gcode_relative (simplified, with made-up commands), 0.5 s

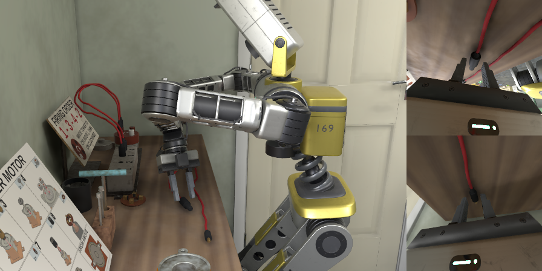R 418 -437 830, 7 -30 -95, 97 25 -1, 30. L 309 112 831, -22 42 -88, -88 -47 0, 35. Base. Camera 178 1226 1351, 7 -95 -29, -100 -7 0

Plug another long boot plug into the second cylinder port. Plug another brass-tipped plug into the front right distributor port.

T1 G91 G1 X-0.5 Y0.5 Z-12.9 A0.0 B0.1 C-0.5 S29.9
T2 G91 G1 X0.0 Y0.5 Z-14.1 A0.0 B0.0 C0.3 S35.3
